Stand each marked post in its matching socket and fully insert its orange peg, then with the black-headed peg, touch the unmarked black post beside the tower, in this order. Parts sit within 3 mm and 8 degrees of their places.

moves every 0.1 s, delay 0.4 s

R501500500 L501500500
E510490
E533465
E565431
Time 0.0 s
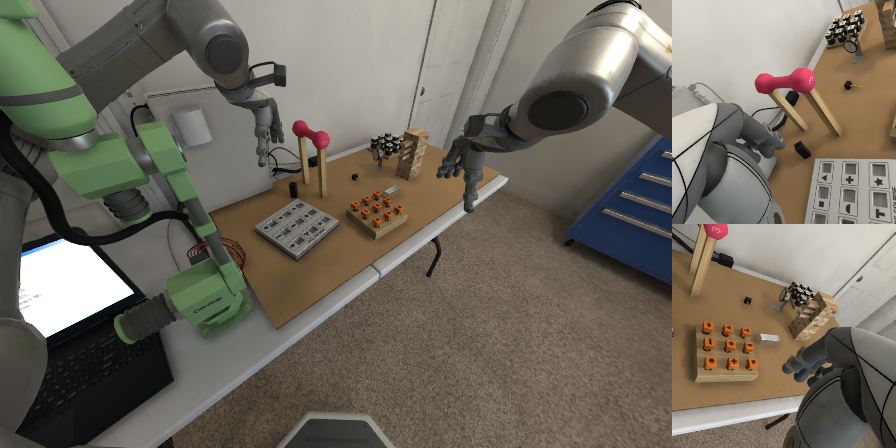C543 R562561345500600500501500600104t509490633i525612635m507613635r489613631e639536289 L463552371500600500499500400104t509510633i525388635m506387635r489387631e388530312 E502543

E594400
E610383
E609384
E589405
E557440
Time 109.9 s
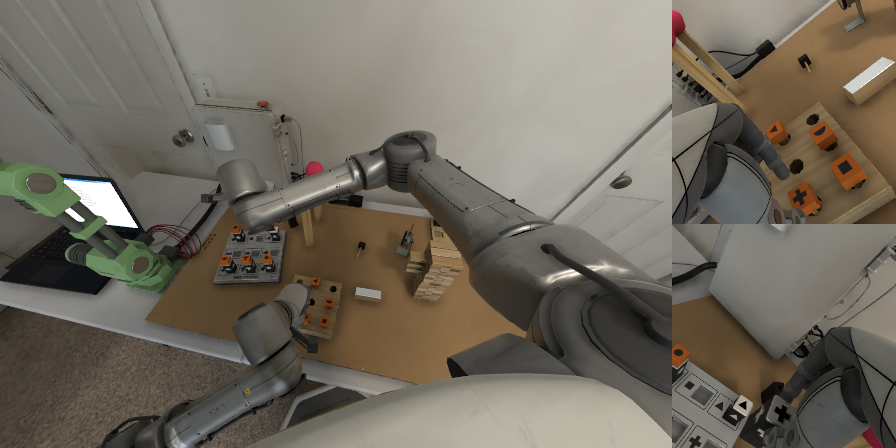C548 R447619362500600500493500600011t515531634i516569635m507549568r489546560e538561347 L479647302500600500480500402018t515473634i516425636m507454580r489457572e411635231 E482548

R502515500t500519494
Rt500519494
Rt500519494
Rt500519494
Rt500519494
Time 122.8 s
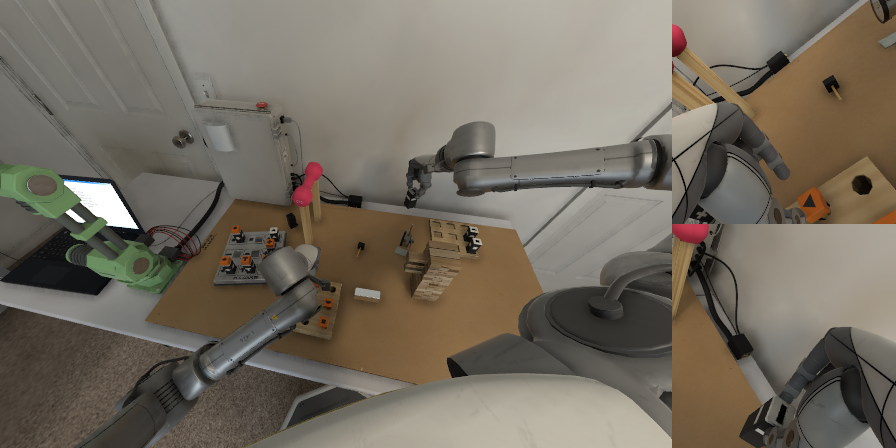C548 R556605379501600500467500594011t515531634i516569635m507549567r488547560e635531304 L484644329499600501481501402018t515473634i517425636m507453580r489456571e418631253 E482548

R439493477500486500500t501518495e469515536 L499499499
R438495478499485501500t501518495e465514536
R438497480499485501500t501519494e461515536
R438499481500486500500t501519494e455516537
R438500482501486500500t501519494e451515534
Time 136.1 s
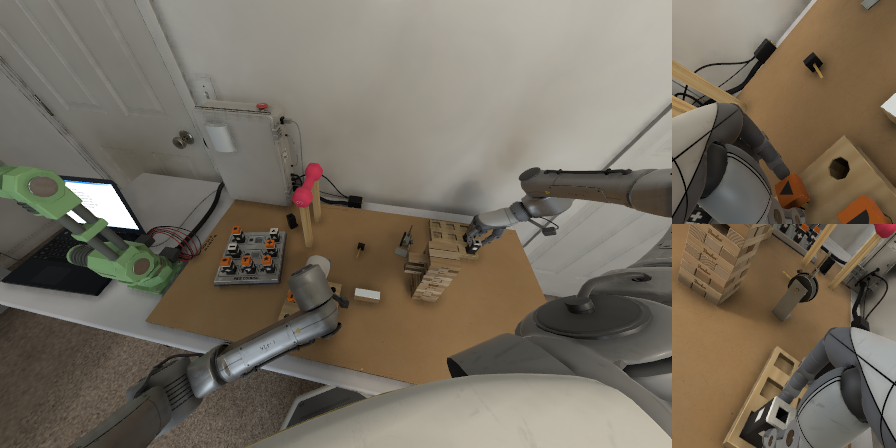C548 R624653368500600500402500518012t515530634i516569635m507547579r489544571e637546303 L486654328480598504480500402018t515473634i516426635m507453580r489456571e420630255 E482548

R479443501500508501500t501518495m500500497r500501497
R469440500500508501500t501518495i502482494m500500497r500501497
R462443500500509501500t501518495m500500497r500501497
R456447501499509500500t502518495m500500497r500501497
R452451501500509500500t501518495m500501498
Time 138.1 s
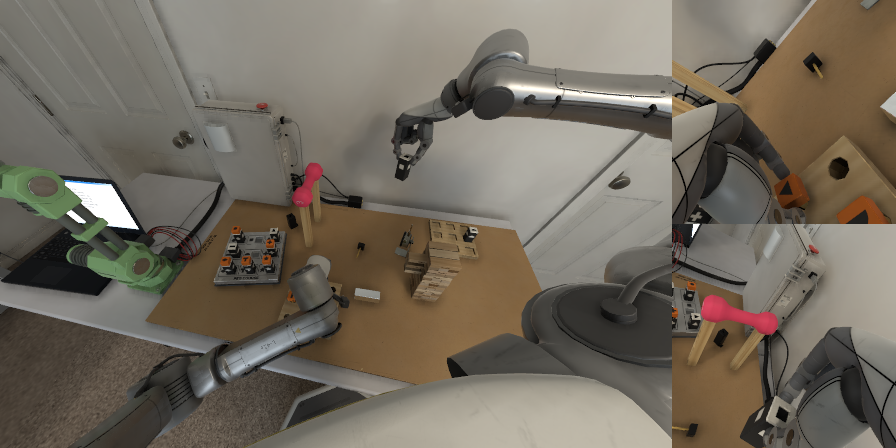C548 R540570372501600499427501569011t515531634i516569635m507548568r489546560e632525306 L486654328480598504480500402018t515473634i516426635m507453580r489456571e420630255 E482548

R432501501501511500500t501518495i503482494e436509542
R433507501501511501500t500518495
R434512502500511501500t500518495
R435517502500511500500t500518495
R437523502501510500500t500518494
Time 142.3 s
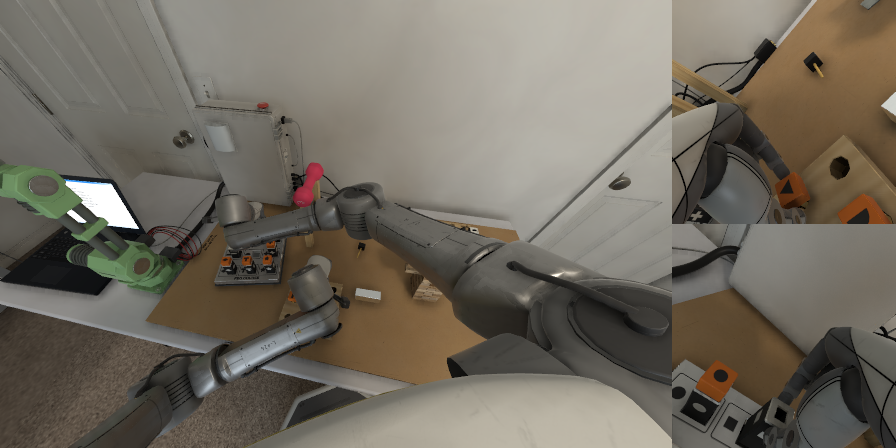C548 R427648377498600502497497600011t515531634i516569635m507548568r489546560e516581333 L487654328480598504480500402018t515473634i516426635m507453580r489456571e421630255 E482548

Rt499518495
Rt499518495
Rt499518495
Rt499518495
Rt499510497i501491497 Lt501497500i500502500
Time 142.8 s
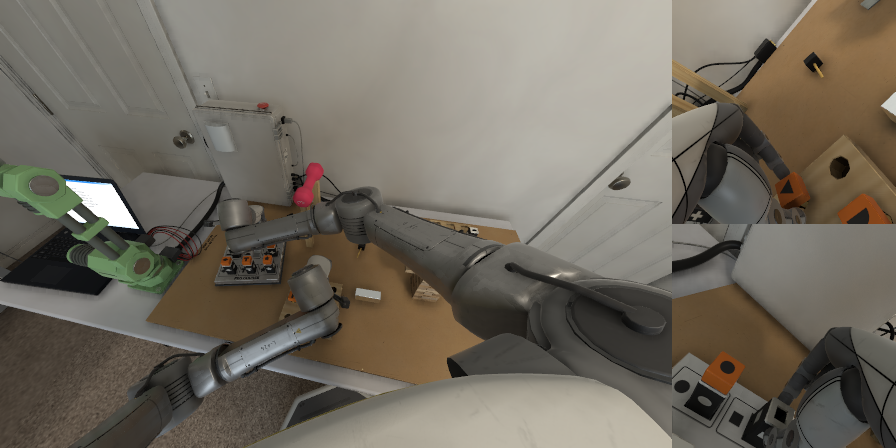C548 R427652377498600502497497600011t515531634i516568635m507548568r489546560e515583332 L487654328480598504480500402018t515473634i516426635m507453580r489456571e421630256 E482548

Rt500501500i500499500 L500500500t501495500i500504500
R502501500t500499500i500501500 L500501500i500504500
Ri500501500 Lt501497500i500504500
R501498499i500501500 L501500499t500497500i500504500
Rt500500499i500501500 Lt500499499i500503499
R501493499t500498500i500503500 L501499498t500491498i501509498m500500498r500500498
R501485499 Lt501484495i502515495m500500496r500500497
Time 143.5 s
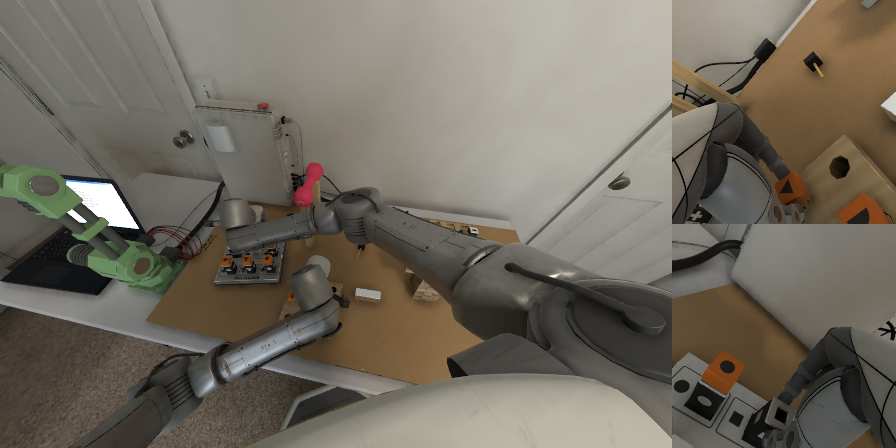C548 R427652378498600502497498600014t515529634i516569635m507548568r489546560e516583332 L487654328480598504480500402012t515469634i517429635m507453580r489456571e421630255 E482548

R502472499i500501500e503485508 L500489499t501483495i502516495r500500497
R504458500e507477513 L500470499t501482495i503518494m500500497r500500497
R509447500i500501500m500499505r500498505e513474516 L501462499t501483495m500500497r500500497
R517441501499501500500i500502500m500500506e519472518 L501472499500502500500t501483495m500500497r500500497
R525439502m500499508r500499507e525469519 L494479500500506499500t501483495m500500497r500499497
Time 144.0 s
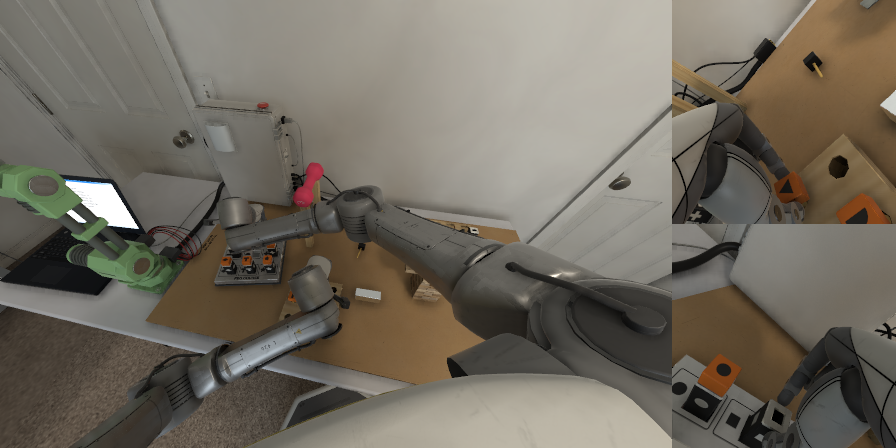C548 R428649377498600503497497600017t515527634i516572635m507548568r489546560e517582333 L487654328480598504480500402009t516467634i516431635m507453578r489456570e421630255 E482548

R531441503499501499500r500499506 L482476499500512498500t501483495m500500497r500499497
R536444503499501499500m500500505r500499505 L468473502499519498500t501483495m500500497r500499497
R541448503499502499500 L456476508498524497500t501483495m500500497r500499497
R546452503e541476511 L451482516498527496500t501483495m500499497
R550455503499502499500m500500502r500500501e544475509 L452487523498528496500t501483495r500499498
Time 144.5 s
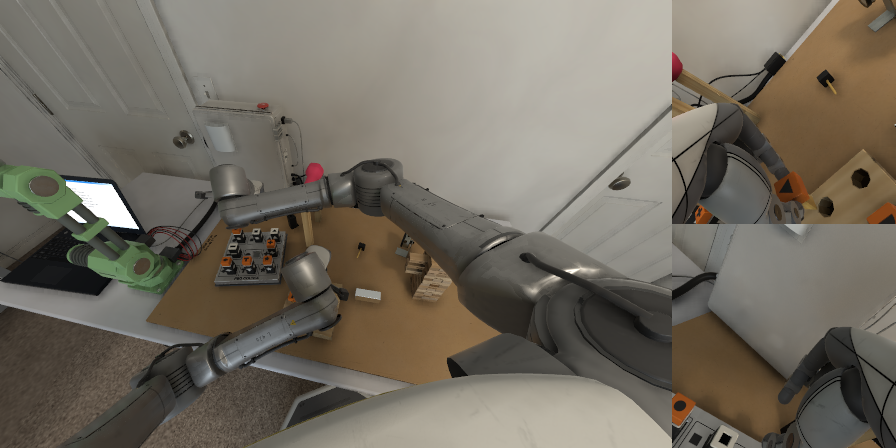C548 R434623378497600503498497600018t515526634i517575635m507547574r489544566e526569342 L486641328481598505476500403009t516467634i517431635m507452573r489456565e421627260 E482548

R554459503m500500501e546478506 L456491531498528496500t501483495r500499499
R557464503499502499500e549482502 L461495538497528496500t501483495
R560468503e550482499 L466497543497528497500t501483495
R562473503499502499500 L472499546497526497500t501483495
R564478502 L478500548497524497500t501483495
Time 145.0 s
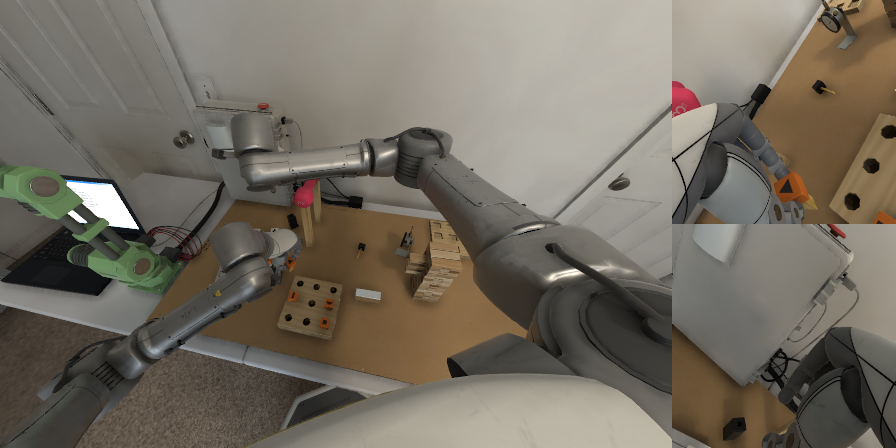C548 R456597381497600503500497600018t515526634i517575635m507547579r489543571e547556349 L465631334489599509438500422009t516467634i517431635m507451568r489454560e393614259 E482548

R565482502498502499500 L482500549497524497500t501483495
R566486501498502499500e557487482 L487501547497523498500t501483495
R567491500499502499500 L491502543498521499500t501483495
R567495500499502499500 L494501534499517500500t501483495
R567499499499502499500 L497500523499510500500t501483495
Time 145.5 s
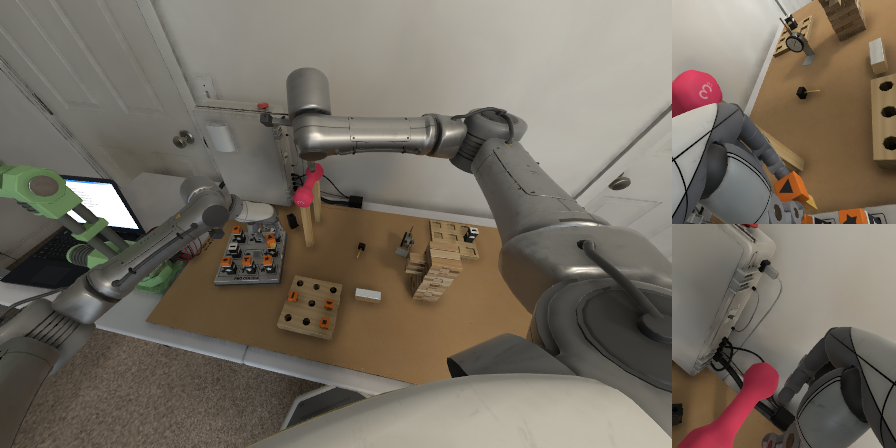C548 R487581383497600503503497600018t515526634i517575635m507547580r489543571e576548347 L448630356498600506408500461009t516467634i517431635m507451568r489454560e382592271 E482548

R565503498499502499500 L498503513500505500500t501483495
R564506498500502499500e549489461 L499509504t501483495
R563510498500502499500e545485458 L498511500t501483495
R562514497 Lt501483495
R562517498499502500500 L499501498t501483495
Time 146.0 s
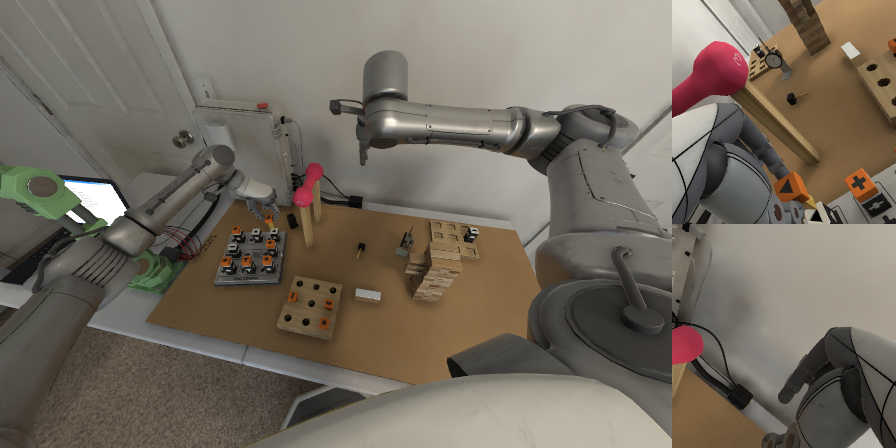C548 R521578384498600502506499600018t515526634i517575635m507547580r489543571e607543334 L443631376502600501400502493009t516467634i517431635m507451568r489454560e398579292 E482548

R562520498 Lt501483495
R560524497500502500500 Lt501483495
R559527496500502500500 Lt501483495
R557529496500502499500 Lt501483495
R556531496500502499500 Lt501483495
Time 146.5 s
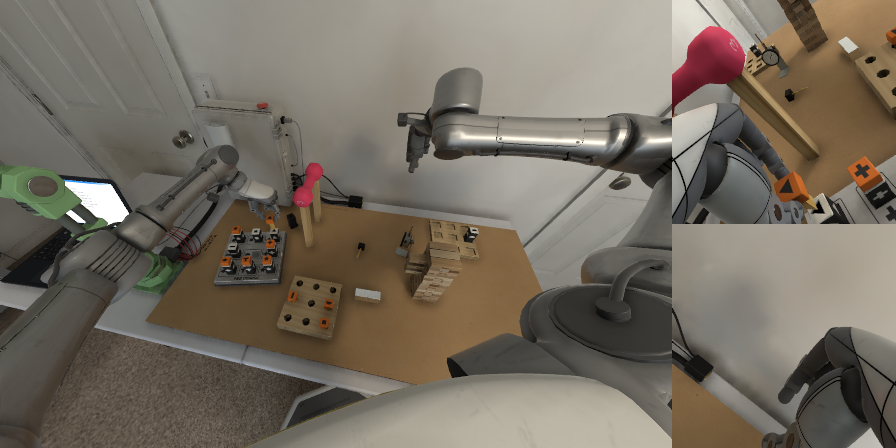C548 R555584384499600501509499600018t515526634i517575635m507547580r489543571e631535311 L443635378502600502400502495009t516467634i517431635m507451568r489454560e401579294 E482548

R554534496500502500500 Lt501483495
R553536496501502500500 Lt501483495
R551539495501502500500 Lt501483495
R549542495500502500500 Lt501483495
R546545495500502500500 Lt501483495
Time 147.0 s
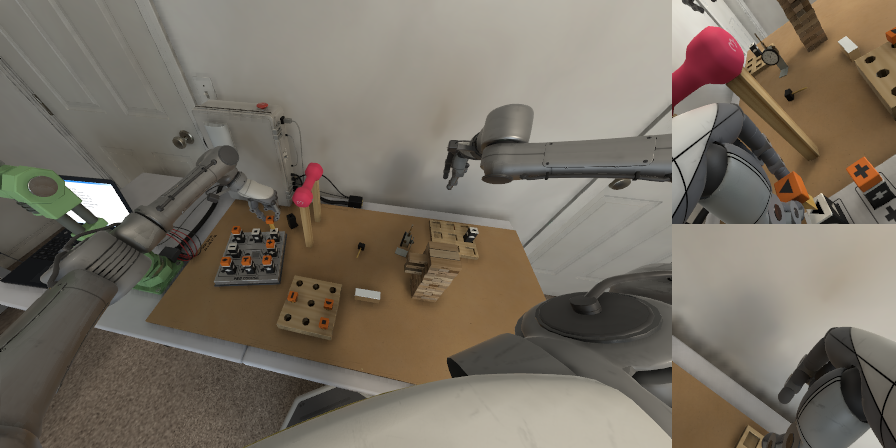C548 R586599384500600500512500599018t515526634i517575635m507547580r489543571e640524292 L443635378502600502400502495009t516467634i517431635m507451568r489454560e400579294 E482548

R542548495501502500500 Lt501483495
R537549495501502499500 Lt501483495
R529548495500502499500 Lt501483495
R519541497e502532507 Lt501483495
R509531498501501500500e500528508 Lt501483495
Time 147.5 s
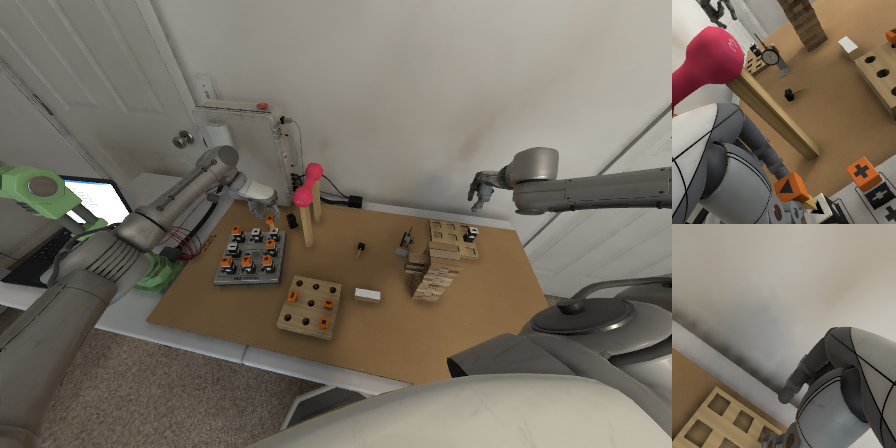C548 R613621382499600500515500599018t515526634i517575635m507547580r489543571e642524288 L443635378502600502400502495009t516467634i517431635m507451568r489454560e400579294 E482548

R502519499501501500500 Lt501483495
R500508498 Lt501483495
Lt501483495
Lt501483495
Lt501483495
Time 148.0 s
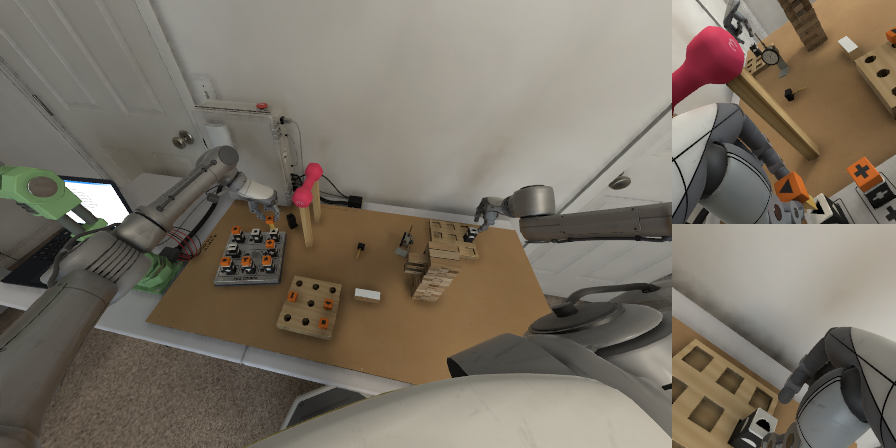C548 R627645381500600500518500598018t515526634i517575635m507547580r489543571e643538290 L443635378502600502400502495009t516467634i517431635m507451568r489454560e400580294 E482548

Lt501483495
Lt501483495
R498499498 Lt501483495
Lt501483495
Lt501483495
Lt501483495
Lt501483495
L499500499t501483495
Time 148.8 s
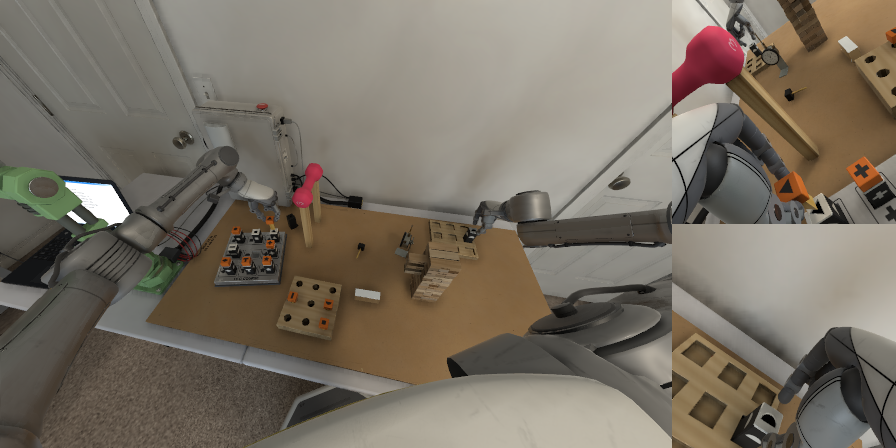C548 R627647381500600500518500598018t515526634i517575635m507547580r489543571e644541290 L443635378502600502400502495009t516467634i517431635m507451568r489454560e400580294 E482548

R499502499 L499503500498499502500t501483495
R499507500 L500505500496499503500t500483495
R500510500 L501506500496499502500t500483495
R500510499 L501506499t500483495
R499507498 L499507498t500483495
R499504498 L498509498t500483495
L499512498t500483495
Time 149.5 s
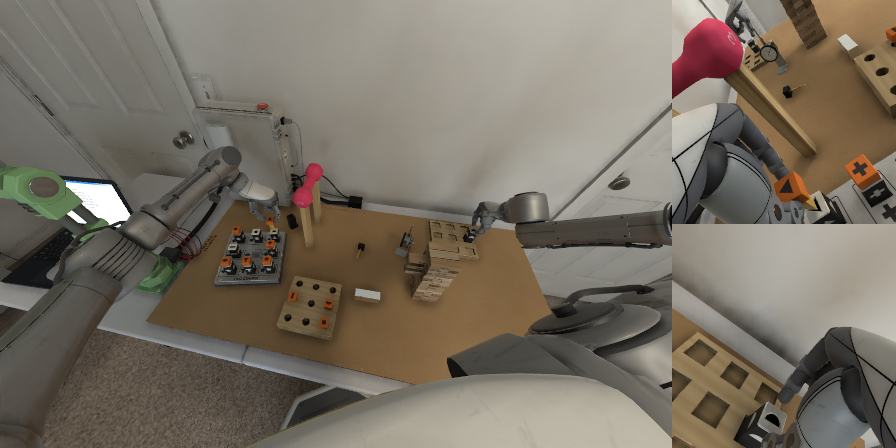C548 R627649381500600500518500598018t515526634i517575635m507547580r489543571e644542291 L443637378500600498400500494009t516467634i517431635m507451568r489454560e403579295 E482548

L500514498t500483495
L500514499501500501500t500483495
L500512499t500483495
L499509498t500483495
L499506498t500483495
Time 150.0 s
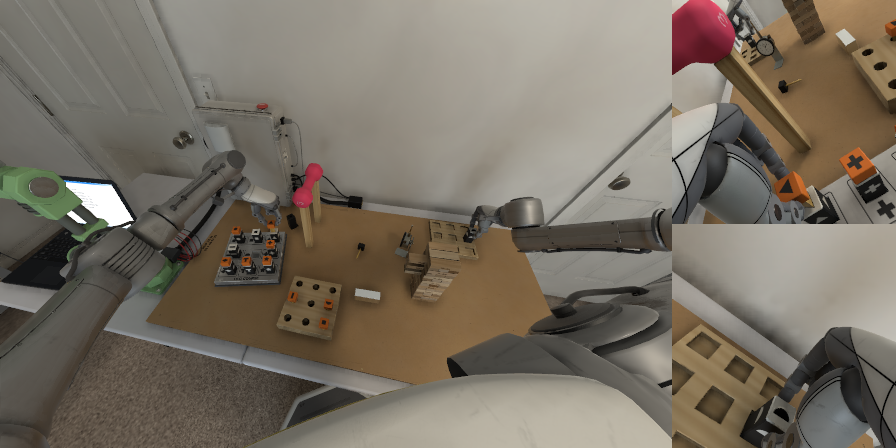C548 R627653381500600500518500598018t515526634i517575635m507547580r489543571e644546291 L443642378499600497400499494009t516467634i517431635m507451568r489454560e406580296 E482548

Lt500483495
L500500498t500483495
Lt500483495
Lt500483495
Rt500501500 Lt500486496i502514496
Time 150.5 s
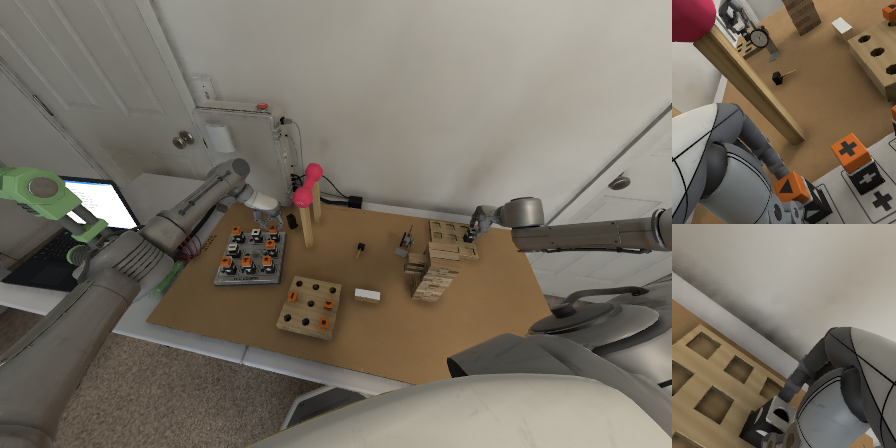C548 R627653381500600500518500598018t515526634i517575635m507547580r489543571e644546291 L442648378499600497400498494009t516467634i517431635m507451568r489454560e408582296 E482548

Rt501504500i500496500 Lt500495499i501505499
R499500499 L500499498t500501500i500499500
Rt501504500i500496500
R500500499t501503500i500496500 L499498498i500499500
R500499498t500499500i499500500 Lt500501500
R500497498t500506498i500494498m500500499r500500499 L500496498t500502500i500498500
R500488498t501513496i502487496m500500497r500500497 L500487498t500503500i500497500
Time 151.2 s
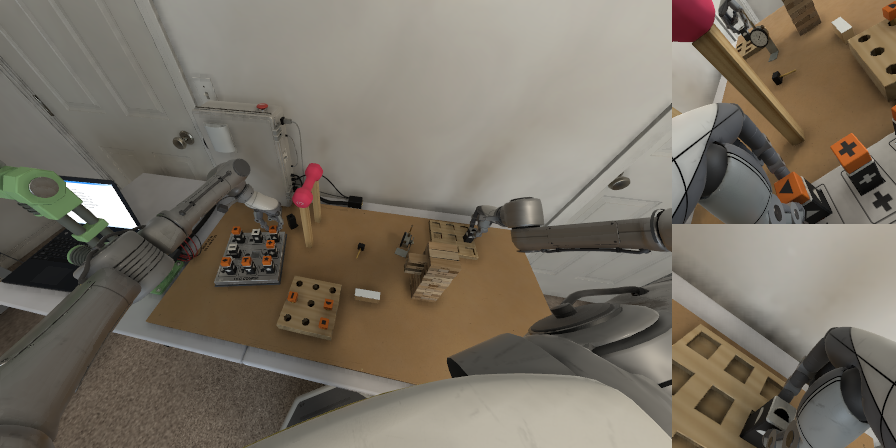C548 R627653382500600500518500598013t515530634i517572635m507547580r489543571e643546291 L443648378498600497400498494012t515469634i517430635m507451568r489454560e408582296 E482548

R499477499t502518495i503483495m500500496 L500477498i500498500m500500501r500501501
R498461499t501517495r500500497 L499478495t500502500i500499500m500501506r500502505
R496449499t501517495m500500497r500500497 L499485490i500499500r500501506
R489441501500499499500t501517496i502484495m500500497r500500497 L502489478501501499500m499500506r500501506
R481439503t501516496m500500497r500500497 L505490464503502499500m499500503r500501506
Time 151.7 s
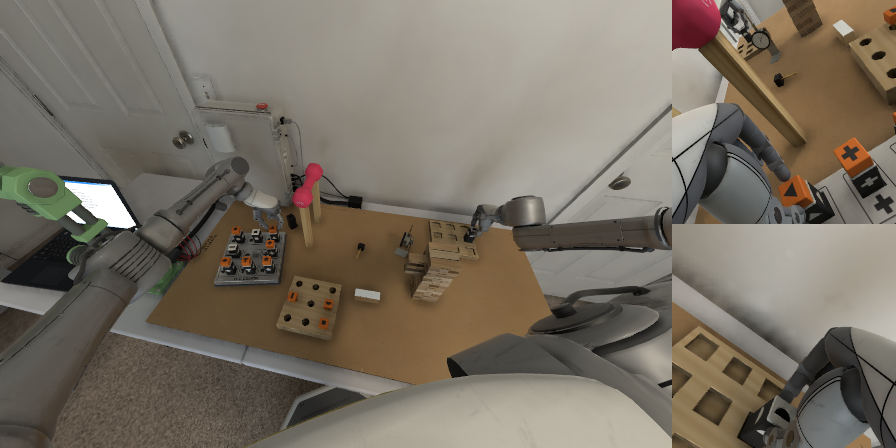C548 R627650381500600500518500598011t515531633i517570635m507547578r489543569e643545290 L443645378498600497400498494016t515471634i517427635m507451568r489454560e407582296 E482548

R473440505500498500500t501516495m500500497r500501497 L509494450505503499500m500500502
R466442507t501516495m500500497r500501497 L513497441505504500500m500500502r500501503e462520460
R459447510499498500500t501516495m500500497r500501497 L518500437506505499500m500500502e468519461
R455452511499498500500t501516495m500501497r500501498 L522503438506505499500m500500502r500500501
R451457513499498500500t501516495 L526505440506505499500m500500502
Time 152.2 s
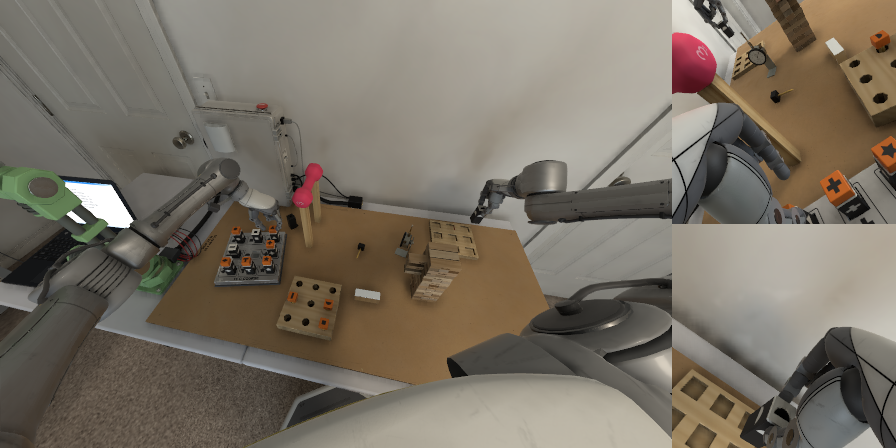C548 R621623383500600501517499598010t516532634i517570635m507547573r489544564e642525287 L444638367498600501400498495017t515473634i517425635m507452575r489456569e395585288 E482548

R448459514500498500500t501516495m500501498r500502499 L529506441506505499500m500500502
R445462514500498500500t501516495m500501499 L532507442507506498500m500500502
R444465513500498500500t501516495e488521535 L534508444507506498500
R442468513500497500500t501516495 L537508447507505498500
R440470513t501516495 L540509450507505498500
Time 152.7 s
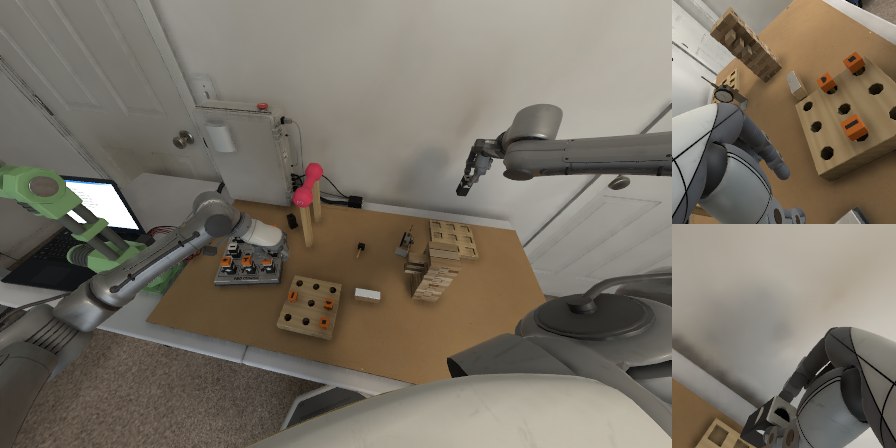C548 R599597389500600500514500599011t516532634i517570635m507548568r489545561e641520289 L457638337499599513400498503017t515473634i517425635m507453578r489457571e380595267 E482548

R440473513500498500500t501516495 L542509454507506498500
R439476513500498500500t501516495 L542509459507506498500e525531483
R438478512500498500500t501516495 L536508468507505498500
R436480510501498500500t501516495 L528507476506504499500
R435483509501498500500t501516495 L517505486504503499500
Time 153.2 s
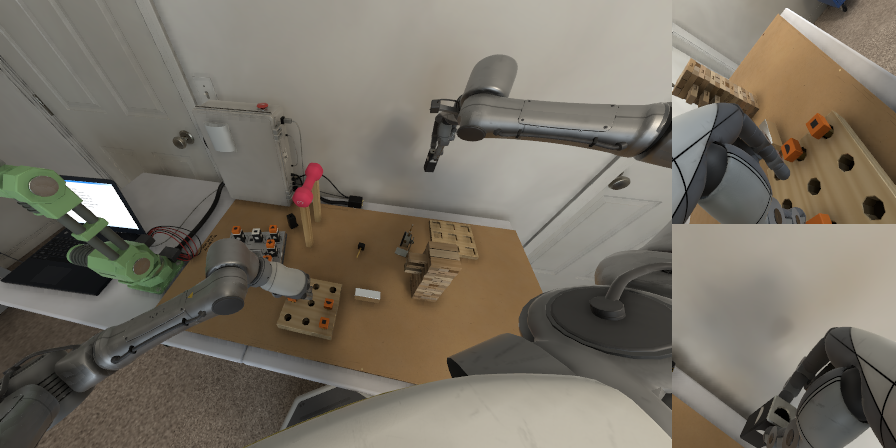C548 R569580396500600500510500599011t516532634i517570635m507549567r489547560e634531307 L477643310503596527401499513017t515473634i517425635m507453580r489457571e381608253 E482548

R435486509501498500500t501516495e449504539 L508503493502502499500
R434489507500497500500t501516495 L502504497
R434491505t501516495 L500505498
R434495502501498500500t501516495 L499503499
R434499500501498500500t501516495 L499501499
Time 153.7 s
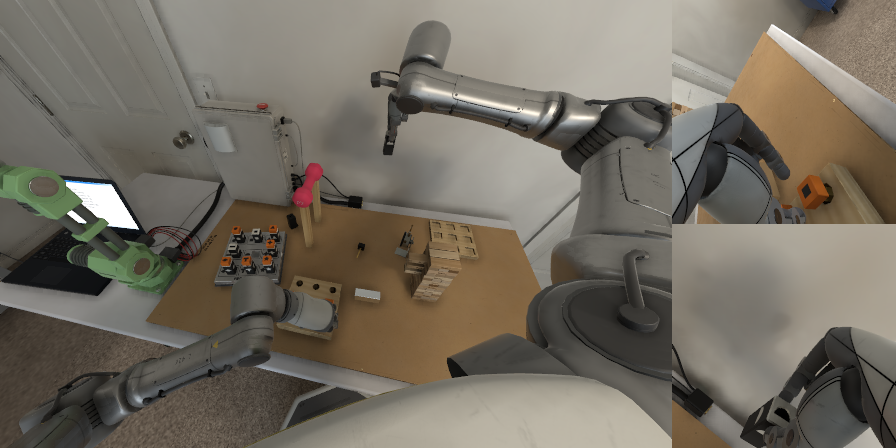C548 R535570402500600500506500600011t516532634i517570635m507549567r489547560e613539330 L492647298507593536402500520017t515473634i517425635m507453580r489457571e392621246 E482548

R434503498501498500500t501516495
R434507495501498500500t501516495e445504515
R435512491501498501500t501516495e447505511
R437516488501497501500t501516495e448508508
R440522484t501516495e449514504
